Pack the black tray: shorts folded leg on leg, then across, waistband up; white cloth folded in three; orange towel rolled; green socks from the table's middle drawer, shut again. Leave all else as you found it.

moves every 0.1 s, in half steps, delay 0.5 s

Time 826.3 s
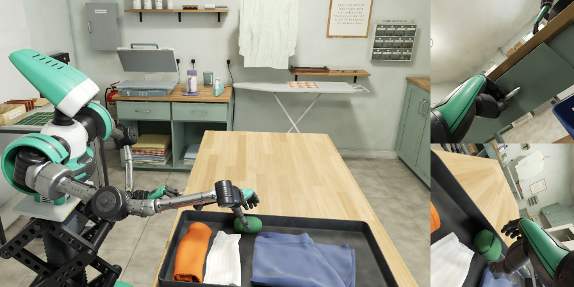C522 R526667501543589515510479597075t515502624i521591625m504592625r487592622l473590609e425641472 L459715596587549494451587508000t515458623i521447625m504449624r488446621l472447609e389663668

R460476511504512506500
R454478511504514506500
R448478513504514506500
R442480515504512506500
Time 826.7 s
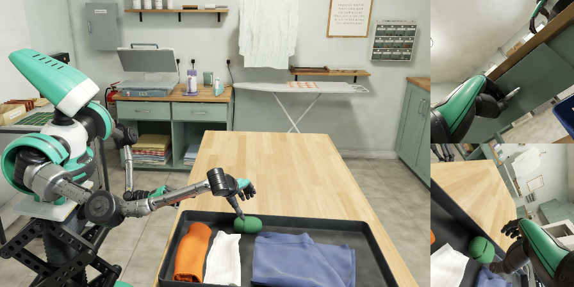C522 R522661501542590513516478596075t515502624i521591625m504592625r487592622l473590609e423643467 L459715596587549494451587507000t515458623i521447625m504449624r488446621l472447609e389663668

R436482517504512506500
R432486517504512506500
R428486519504512506500
R422488521504512506500
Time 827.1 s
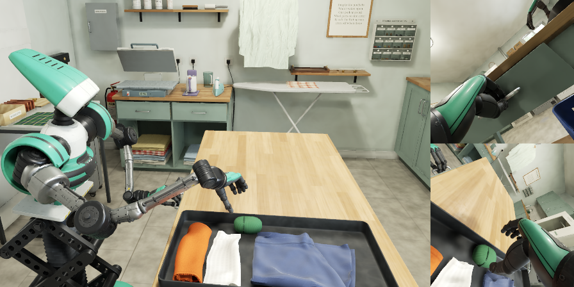C522 R512655504539591511527477593075t515502624i521591625m504592625r487592622l473590609e416648459 L459715596587549494451587507000t515458623i521447625m504449624r487446621l472447609e389663668

R418490521504514506500e455502459
R412492522504514508500
R412494522502512508500
R428496521502508506500
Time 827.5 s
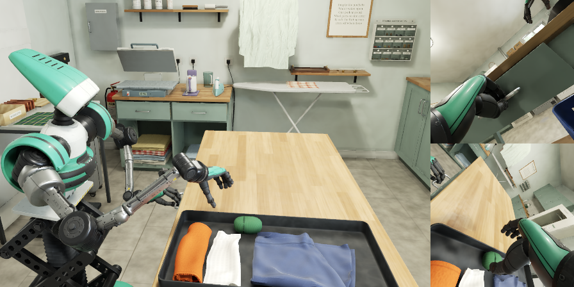C522 R500653507537592510535476590075t515502624i521591625m504592625r487592622l473590609e410651453 L459715596587549494451587508000t515458623i521447625m504449624r487446621l472447609e389663668

R448498513502506504500
R474500508
hold
hold
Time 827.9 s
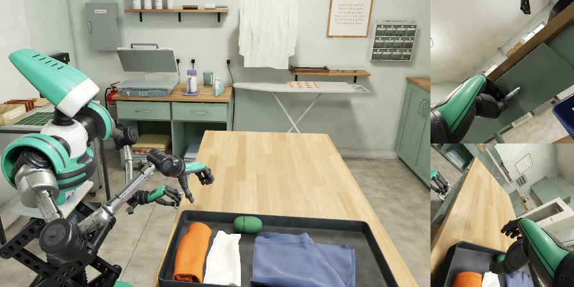C522 R481651512534594508546476585075t515502624i521591625m504592625r487592622l473590609e398652443 L459715596587549494451587508000t515458623i521447625m504449624r487446621l472447609e389663668

hold
hold
L502498500496500498500
L504500500496500494500
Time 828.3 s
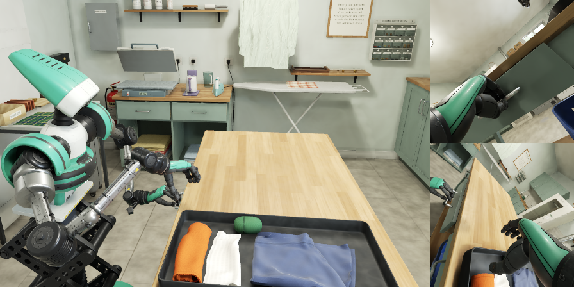C522 R474651514533594508549476584075t515502624i521591625m504592625r487592622l473590609e394652441 L459715596587549494451587507000t515458623i521447625m504449624r487446621l472447609e389663668

L508500500496500488500
L514500500494500486500
L518500500494500484500
L520502498494502484500i500506498
L518502498494502484500m500502499
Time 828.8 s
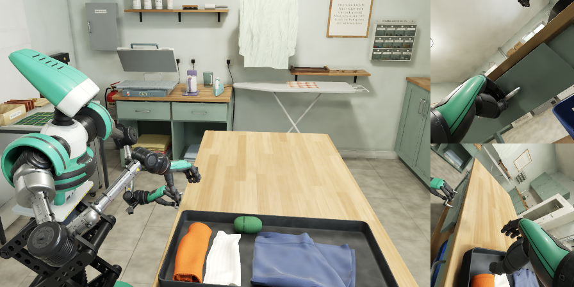C522 R474651514533594508549476584075t515502624i521591625m504592625r487592622l473590609e394652441 L459715596587548494452588507000t515458623i521447625m504449624r488446621l472447609e389664667

L520502498494502486500
L520502498494500488500
L522500498494502490500
L524500498494502492500
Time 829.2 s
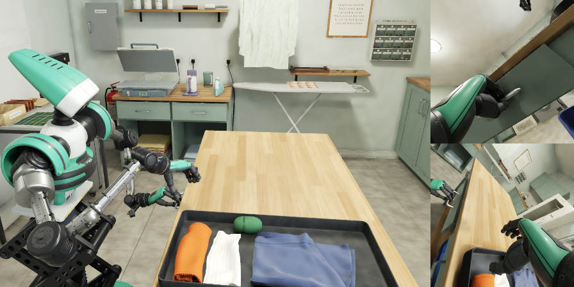C522 R474651514533594508548476584075t515502624i521591625m504592625r487592622l473590609e394652441 L461715596592539494461592507000t515458623i521447625m504449624r488446621l472447609e390667665

L524500498494502494500t503474487
L526502498496500494500i499506497
L524502498496502494500l502507497
L522502498494502496500
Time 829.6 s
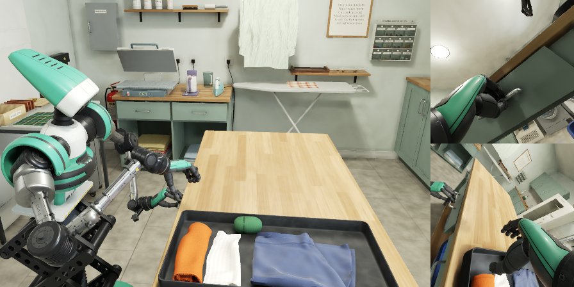C522 R474651514533594508548476584075t515502624i521591625m504592625r487592622l473590609e394652441 L464715596595530494470595506000t515458623i522447625m504449624r488447621l472446609e391670662

L518500498494502498500i499507497m501503499
Li499507498
Lm500502499
Lm500504498r500502499
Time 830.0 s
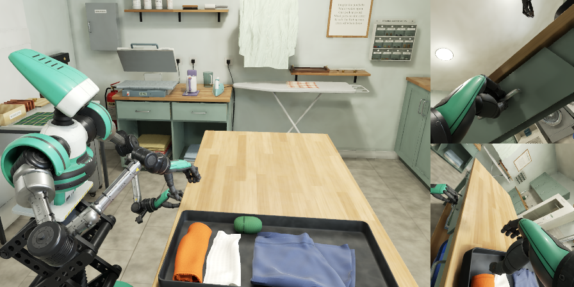C522 R474651514533594508548476584075t515502624i521591625m504592625r487592622l473590609e394652441 L467715596596526493475597506000t515457623i522447625m504449624r488447621l472446609e392671660

Lm500504497
hold
L506500500
L510500500
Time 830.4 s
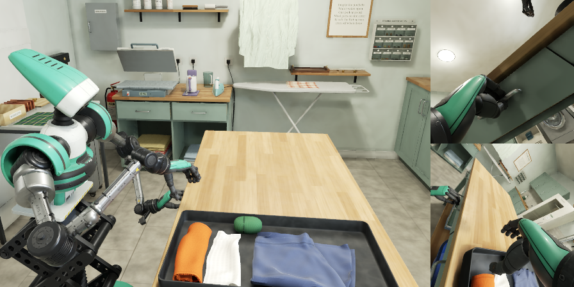C522 R474651514533594508548476584075t515502624i521591625m504592625r487592622l473590609e394652441 L470715595597523493477597506000t515457623i521447625m505450624r488447621l472446609e394672659

L512500500i499507497
L512502498t503474488i498515493m500503499
L510502498
L508502500r501501500
Lm501504498l503506498
R502500500 Lt504473487
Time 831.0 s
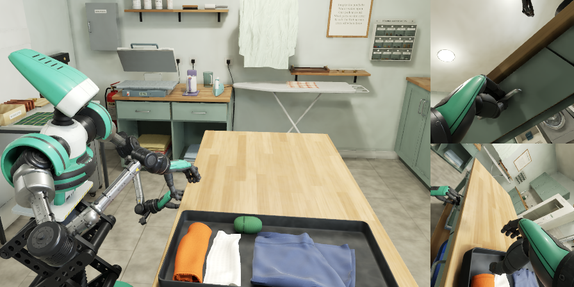C522 R474651514533594508548476584075t515502624i521591625m504592625r487592622l473590609e394652441 L471715595597523493477597506000t515457623i521448625m504451623r487447621l472446609e394672659

hold
Lt503480491i503511495m500503498r500502499l501503499
L504502500t501493498i501503499m500501500r500501500l501502500
L502502500t500501500i499499500m500499500r500499500l499500500
L498502500t500502500i498499500m500498500r500497500l500499500
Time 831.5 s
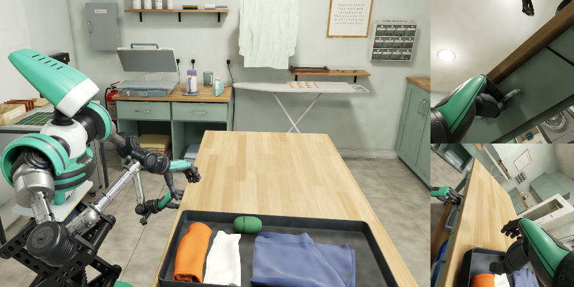C522 R474651514533594508548476584075t515502624i521591625m504592625r487592622l473590609e394652441 L471714595597523493477597505000t514458623i517449624m505451623r488448621l472446609e394672658

L496502502t500502500i499499500m500498500r500497500l500499499
L494500502t500502500i499498500m500497500r500496500l500499499
Lt500505500i499494500m500493501r500494501l500495499
L496500500t501511500i501487501m500490501r500488501l501491500
L496500500t501516501i501486501m500486502l500483500
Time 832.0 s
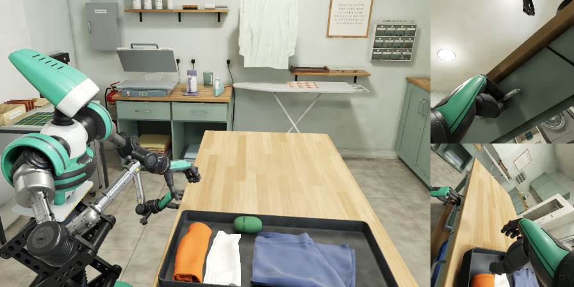C522 R474651514533594508548476584075t515502624i521591625m504592625r487592622l473590609e394652441 L471715595597523492477597505000t514459624i517447625m505450623r488448621l471444609e394672658

L494500500i503488501m500490501r500491500l500488501
Lt500508500i502492500m500491501r499492500l500492500
L496498500i503496500m500493500
hold
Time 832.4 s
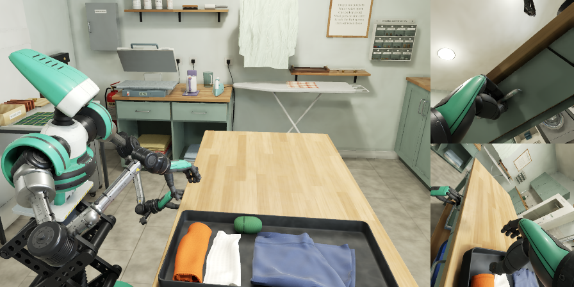C522 R474651514533594508548476584075t515502624i521591625m504592625r487592622l473590609e394652441 L471715595597524492477597504004t514463624i516443625m504445623r488442621l472440608e394672659

L498498500
hold
hold
R502490492500502500500 L494500500t500503500i500497500m500497500r500497500l500498500
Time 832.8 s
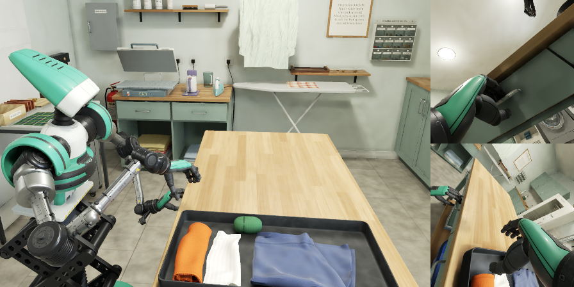C522 R474651514533594508548476584075t515502624i521591625m504592625r487592622l473590609e394652441 L470715595597524492477597504032t515477624i519429625m504431625r488429622l472426609e393672659

R504478484502504502500 L486500502t500509500i500491500m500492500r500492500l500492500
R506464472502506502500 L478498502t500514500i500486500m500487500r500487500l500487500
R507458466502508504500 L476496502500500502500t500514500i500486500m500486500r500486500l500486499
R507456464502508504500 L474498504t500510500
R507456464502508504500 L474498504500500504500
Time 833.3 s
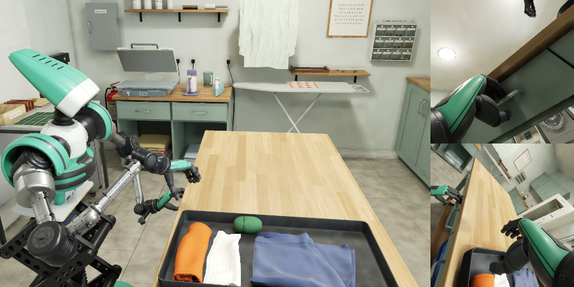C522 R474651514533594508549476584075t515502624i521591625m504592625r487592622l473590609e394652441 L469715595597523492477597504035t515478624i521428625m504427625r487427622l472425609e393672659

R507456462502508502500 L476496502
R507458460504508502500 L476494502500500502500
R505462460504508502500 L476496502502500506500
R505464460502510502500 L478494502502500510500
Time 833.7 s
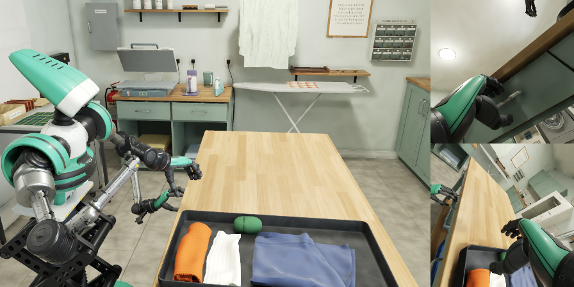C522 R475644508531595508553476581075t515502624i521591625m504592625r487592622l473590609e395648440 L465714596597524492476597504065t515493624i521413626m504413625r487413622l472410608e391671661

R505464462502510502500 L480490502502500514500
R505466460504510502500 L482486502502500518500e498474520
R503468460504510500500 L482484502502500520500
R503468458502510500500 L482482502502500520500
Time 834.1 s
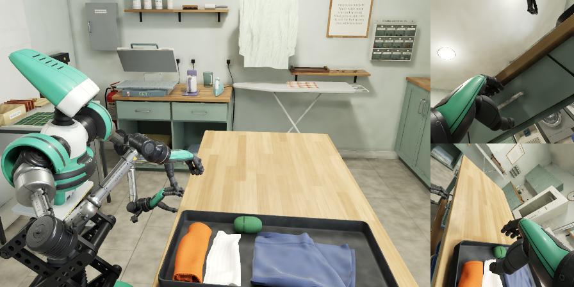C522 R477635500530595508558475578075t515502624i521591625m504592625r487592622l473590609e396645439 L460714596596526492474596504070t515496624i521411626m504411625r487410622l472408608e389670663

R503468458502510500500 L482480502502500520500
R503468458504510500500 L482476502502498520500
R503472458504512500500 L484474502502500520500
R503472456502512500500 L484474500502500520500
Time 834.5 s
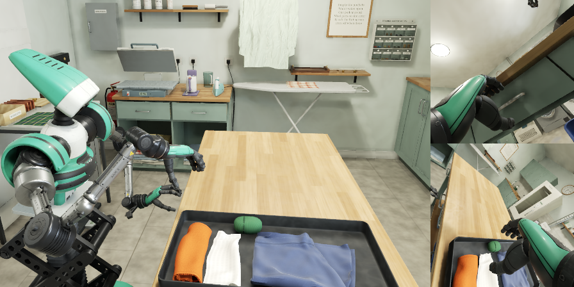C522 R478628492529595509563474573075t515502624i521591625m504592625r487592622l473590609e395642437 L456712597593537492463593505070t515496624i521411626m504411625r487410622l472408608e388665667

R501472456502510500500 L486474500502500520500
R501474458502510500500 L488474500502500520500
R501482466502508500500 L490476502502500516500
R500488476502506500500 L492482502502500510500
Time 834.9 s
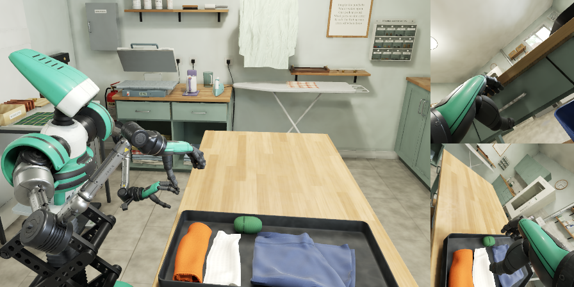C522 R478622484530595509568472568075t515502624i521591625m504592625r487592622l473590609e394639436 L452709597586550494450586506070t515496624i521411626m504411625r487410622l472408608e386658672

R500494486 L496490500500500506500
L500496500
hold
hold
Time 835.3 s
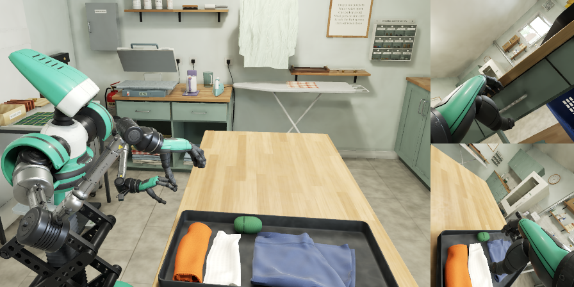C522 R479617475530595508573471562075t515502624i521591625m504592625r487592622l473590609e393637435 L449704597578562494438578507070t515496624i521411626m504411625r487410622l472408608e384652675

hold
hold
hold
hold
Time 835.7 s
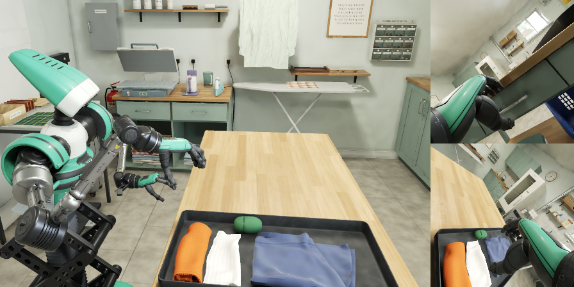C522 R479616473531595508574471560075t515502624i521591625m504592625r487592622l473590609e393636435 L448702597576565494435576507070t515496624i521411626m504411625r487410622l472408608e384650676

hold
hold
hold
hold
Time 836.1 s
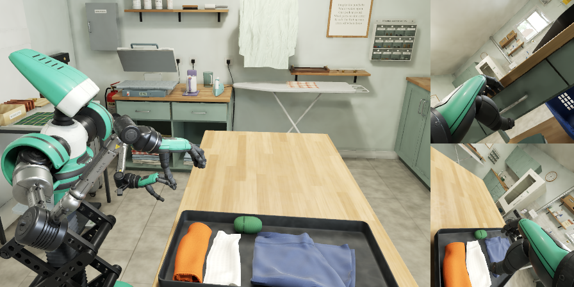C522 R479616473531595508574471560075t515502624i521591625m504592625r487592622l473590609e393636435 L448702597576565494435576507070t515496624i521411626m504411625r487410622l472408608e384650676

hold
hold
hold
hold
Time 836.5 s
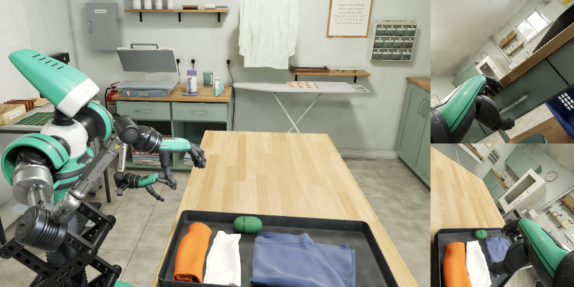C522 R479616473531595508574471560075t515502624i521591625m504592625r487592622l473590609e393636435 L448702597576565494435576507070t515496624i521411626m504411625r487410622l472408608e384650676

done
